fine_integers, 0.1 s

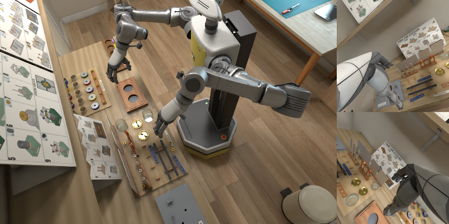R 561 46 1218, -1 -1 -100, 87 50 -1, 87, tips 10 0 134, 25 102 136, 6 103 135, -11 104 131. L 423 441 1286, 0 0 -100, -96 -26 0, 104, tips 9 10 133, 25 -112 135, 6 -113 135, -11 -113 131. Base. Camera 495 854 2061, -9 -51 -85, -95 30 -8
56077,4554,121808,-15699,-27132,190,8688,1021,-48,13414,2465,10231,13553,636,10288,13523,-1125,10350,13124,42332,44144,128617,-24943,19030,7,10370,875,1003,13305,2487,-11243,13486,649,-11262,13530,-1133,-11327,13128,0,0,0

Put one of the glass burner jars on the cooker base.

54143,8369,118624,-15013,-27588,117,8621,1052,-53,13420,2465,10220,13554,639,10265,13523,-1130,10294,13127,42319,44115,128629,-24940,19035,-17,10370,875,1003,13305,2488,-11243,13486,649,-11263,13530,-1133,-11327,13128,-2,0,0
